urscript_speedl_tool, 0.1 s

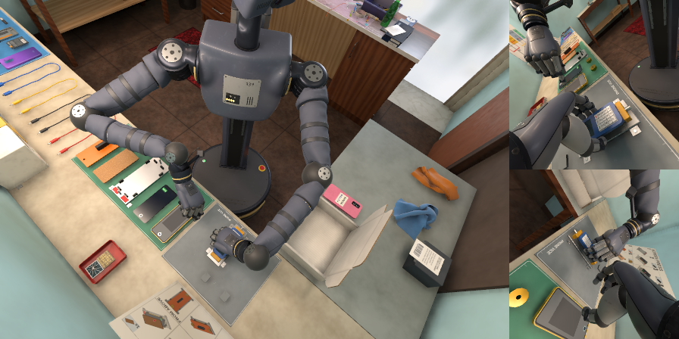R -115 865 300, -27 91 -32, 76 0 -65, 31, tips 15 15 124, 15 79 125, 7 44 74, -10 40 66, -21 39 59. L 29 920 214, -2 100 2, 76 2 -65, 48, tips 15 -16 124, 21 -79 126, 4 -80 126, -12 -80 122, -28 -75 110. Base. Camera 958, 11 87 49, 99 -13 0

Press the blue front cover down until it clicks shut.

speedl(in_tool([0.000, 0.000, 0.000, 0.00, 0.00, 0.00]), a=5) # right
rq_move(171) # right
set_thumb([0.000, 0.000, 0.000]) # right
set_index([0.000, 0.000, 0.000]) # right
set_middle([0.000, 0.000, 0.000]) # right
set_ring([0.000, 0.000, 0.000]) # right
set_little([0.000, 0.000, 0.000]) # right
speedl(in_tool([0.003, 0.001, -0.017, 0.00, 0.00, 0.00]), a=5) # left
rq_move(84) # left
set_thumb([0.000, 0.062, 0.000]) # left
set_index([0.000, -0.059, 0.000]) # left
set_middle([0.000, -0.055, -0.002]) # left
set_ring([0.000, -0.056, 0.000]) # left
set_little([0.000, -0.073, -0.010]) # left
set_base([0.000, 0.000, 0.00])
